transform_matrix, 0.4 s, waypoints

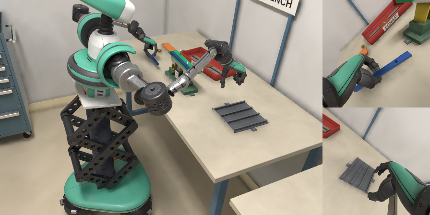R 495 -405 1074, 1 -1 -100, 100 0 1, 66, tips 15 6 124, 24 87 126, 6 87 126, -10 40 66, -21 39 60. L 406 315 898, 1 0 -100, -100 4 -1, 13, tips 16 -34 124, 24 -62 125, 6 -62 125, -10 -42 56, -22 -41 51. Base. Camera -258 -1314 1750, 34 74 -58, 92 -40 2
right matrix: 0.005 1.000 0.006 0.495 1.000 -0.005 -0.008 -0.405 -0.008 0.006 -1.000 1.074; gripper: 0.066; thumb: 0.015 0.006 0.124; index: 0.024 0.087 0.126; middle: 0.006 0.087 0.126; ring: -0.010 0.040 0.066; little: -0.021 0.039 0.060
left matrix: -0.038 -0.999 0.005 0.406 -0.999 0.038 -0.005 0.315 0.004 -0.005 -1.000 0.898; gripper: 0.013; thumb: 0.016 -0.034 0.124; index: 0.024 -0.062 0.125; middle: 0.006 -0.062 0.125; ring: -0.010 -0.042 0.056; little: -0.022 -0.041 0.051
base: 0.000 0.000 0.000

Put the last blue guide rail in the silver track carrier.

right index: 0.023 0.087 0.126; ring: -0.010 0.040 0.065
left matrix: -0.039 -0.999 0.004 0.415 -0.999 0.039 -0.004 0.281 0.004 -0.004 -1.000 0.984; gripper: 0.000; thumb: 0.016 -0.048 0.119; index: 0.023 -0.057 0.123; middle: 0.006 -0.055 0.122; ring: -0.010 -0.043 0.056; little: -0.021 -0.041 0.051
